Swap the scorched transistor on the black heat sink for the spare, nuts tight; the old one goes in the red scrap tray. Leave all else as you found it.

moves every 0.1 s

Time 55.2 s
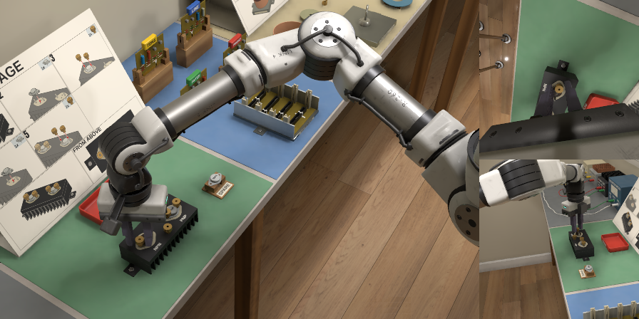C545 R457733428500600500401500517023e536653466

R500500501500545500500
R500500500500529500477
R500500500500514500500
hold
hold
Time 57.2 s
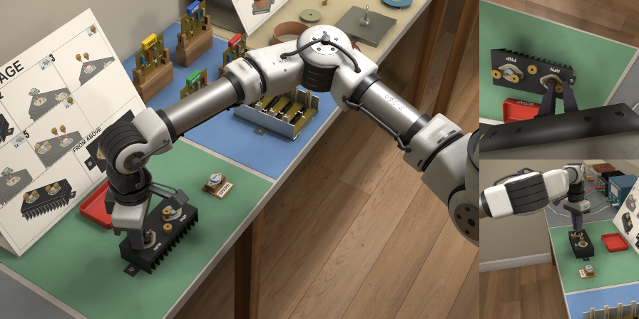C545 R457733429500600500501500400015e536662470

R500500500500442500500
R500500500500442500500
R500500501500442500500
R500500501500443500500
R500500501500443500500
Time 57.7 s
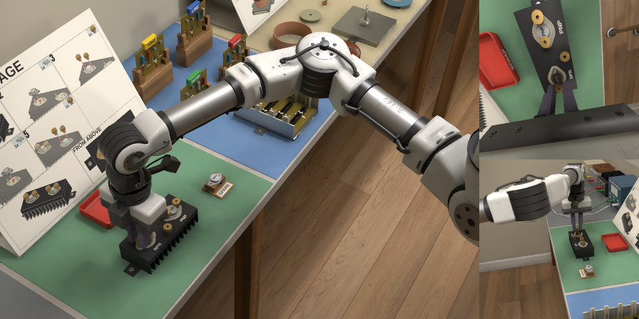C545 R457733428500600500587500451015e536666471

R500500500500442500500
R500500500500442500500
R500500501500442500500
R500500501500442500500
R500500501500442500500
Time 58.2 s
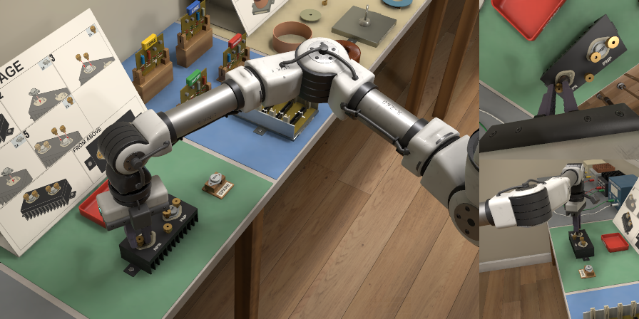C545 R457733428500600500585500552015e536669471

R500500501500442500500
R500500501500442500500
R500500500500442500500
R500500500500446500500
R500500500500466500500
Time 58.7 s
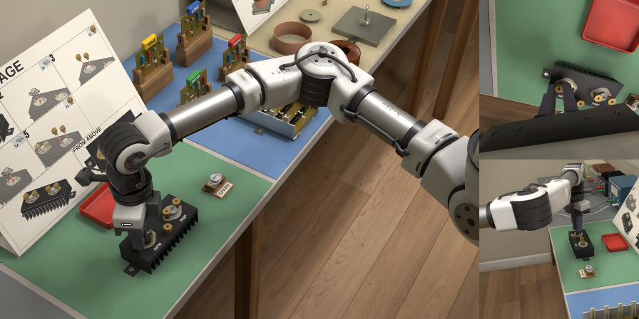C545 R457733428500600500498500600015e536671472

R500500501500487500500
hold
hold
R500500500500500500510
R500500500500500500508
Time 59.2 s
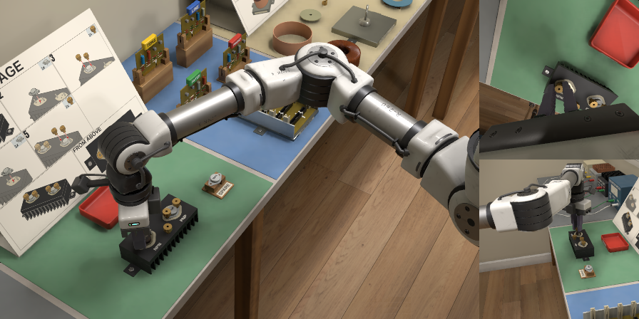C545 R457733429500600500486500599015e536672472

hold
hold
R500500500500504500500
R500500500500525500500
R500500500500547500500
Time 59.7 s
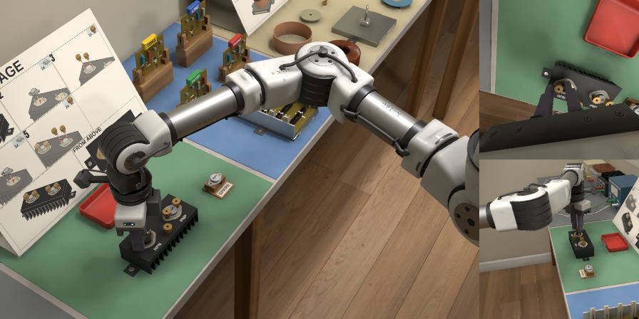C545 R457733429500600500511500599023e536671472

R500500500500559500500
R500500500500561500500
R500500500500561500500
R500500499500561500500
R500500500500561500500
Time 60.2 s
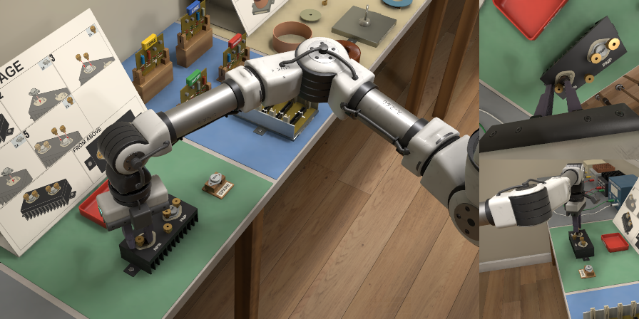C545 R457733428500600500594500535023e536669471

R500500500500561501500
R500500500500561501500
R500500500500561500500
R500500500500561500500
R500500500500561500500
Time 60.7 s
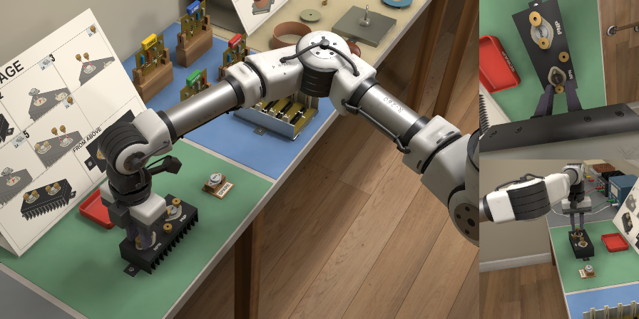C545 R457733429500600500573500431023e536665470

R500500500500561500500
R500500500500561500500
R500500500500561500500
R500500500500561500500
R500500500500561500500
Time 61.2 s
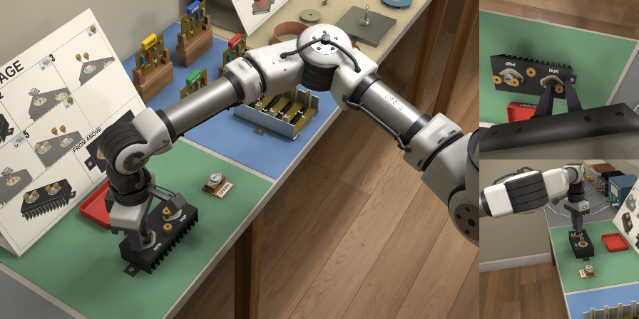C545 R457733429500600500470500404023e536661469

R500499500500561500500
R500500500500560500500
R500500500500560500500
R500500500500561500500
R500500500500561500500
